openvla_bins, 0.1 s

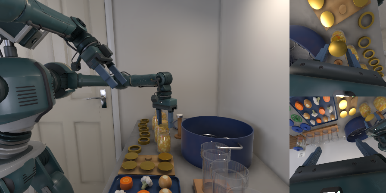R -84 -47 533, 65 76 6, 11 -17 98, 110. L 94 126 786, 4 99 16, -66 -9 74, 56. Base. Camera 392, -4 -99 -17

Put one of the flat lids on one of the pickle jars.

128 128 128 128 128 128 255 127 134 128 128 128 128 110 128 128 128
